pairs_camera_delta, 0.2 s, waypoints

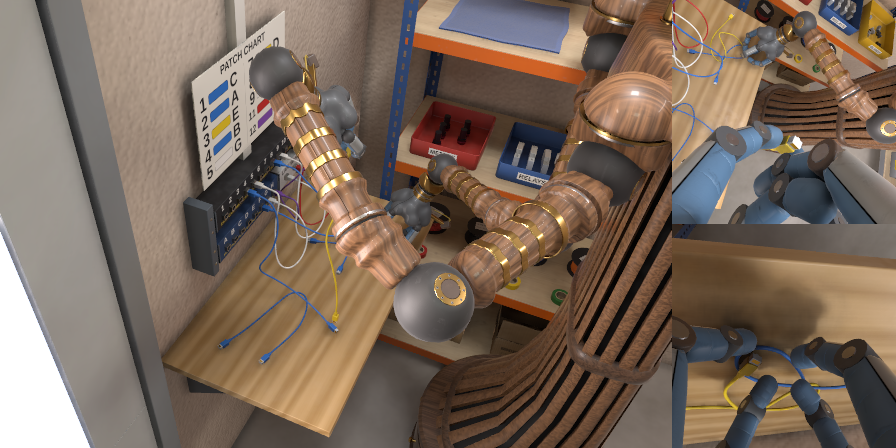R 150 40 1812, -48 66 57, -77 -1 -63, 51, tips 0 -47 175, 22 0 179, 0 23 172, -22 0 179. L 25 -148 1183, 41 29 86, 57 -82 0, 0, tips 0 -21 146, 15 0 181, 0 25 105, -13 0 181. Base. Camera 1254, 5 -75 -66

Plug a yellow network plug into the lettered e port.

R: position x=-1 y=+2 z=+2 rotation rx=-0.4 ry=+0.0 rz=+0.0 grip=-31 thumb thumb_x=+0 thumb_y=+10 thumb_z=+4 index index_x=+0 index_y=+0 index_z=+0 middle middle_x=+0 middle_y=-25 middle_z=-16 ring ring_x=+0 ring_y=+0 ring_z=+0 | L: position x=-1 y=-1 z=+1 thumb thumb_x=+0 thumb_y=-5 thumb_z=-6 index index_x=-15 index_y=+1 index_z=-8 middle middle_x=+0 middle_y=+0 middle_z=+6 ring ring_x=+14 ring_y=-2 ring_z=-8 | base forward=+0 left=+0 turn_left=+0.0
